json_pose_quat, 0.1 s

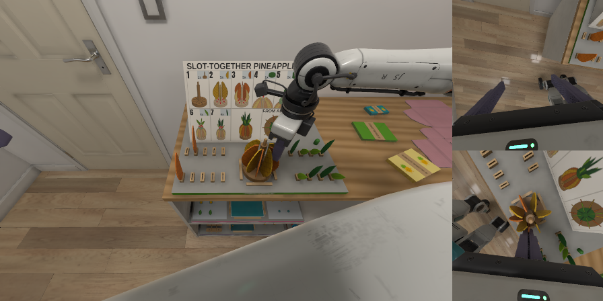R 364 -254 142, 0 0 -100, 59 -80 0, 2. L 435 357 330, 0 0 -100, 0 -100 0, 128. Base. Head -18 52. Camera 141 -23 531, 58 -19 -79, -31 -95 0
{"right": {"position": [0.364, -0.254, 0.142], "rotation": [0.001, -0.950, -0.312, 0.000], "gripper": 0.002}, "left": {"position": [0.435, 0.357, 0.330], "rotation": [0.000, -1.000, 0.000, 0.000], "gripper": 0.128}, "base": [0.000, 0.000, 0.000], "head": [-0.313, 0.911]}

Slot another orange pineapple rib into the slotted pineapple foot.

{"right": {"position": [0.364, -0.254, 0.137], "gripper": 0.000}}
